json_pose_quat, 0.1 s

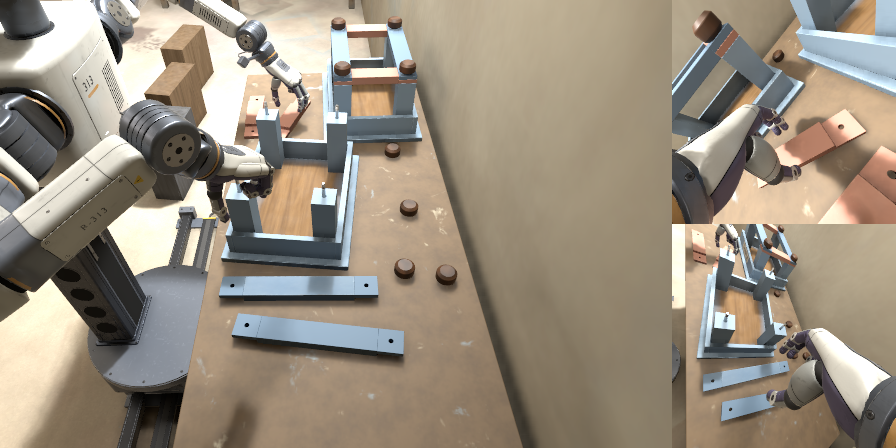R 419 -262 310, -1 0 -100, 65 76 0, 62, tips 15 8 124, 24 85 125, 6 86 125, -10 40 66, -21 39 59. L 448 430 58, 0 0 -100, -94 35 0, 60, tips 15 -9 124, 24 -85 125, 6 -84 125, -10 -40 66, -22 -39 60. Camera 560 -798 821, 2 68 -73, 100 -3 -1
{"right": {"position": [0.419, -0.262, 0.310], "rotation": [0.003, -0.346, -0.938, 0.000], "gripper": 0.062, "thumb": [0.015, 0.008, 0.124], "index": [0.024, 0.085, 0.125], "middle": [0.006, 0.086, 0.125], "ring": [-0.010, 0.040, 0.066], "little": [-0.021, 0.039, 0.059]}, "left": {"position": [0.448, 0.430, 0.058], "rotation": [0.001, 0.571, -0.821, 0.002], "gripper": 0.060, "thumb": [0.015, -0.009, 0.124], "index": [0.024, -0.085, 0.125], "middle": [0.006, -0.084, 0.125], "ring": [-0.010, -0.040, 0.066], "little": [-0.022, -0.039, 0.060]}}

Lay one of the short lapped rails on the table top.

{"right": {"thumb": [0.015, 0.007, 0.124], "index": [0.024, 0.086, 0.125], "little": [-0.021, 0.040, 0.059]}, "left": {"position": [0.448, 0.430, 0.049], "little": [-0.021, -0.039, 0.059]}}
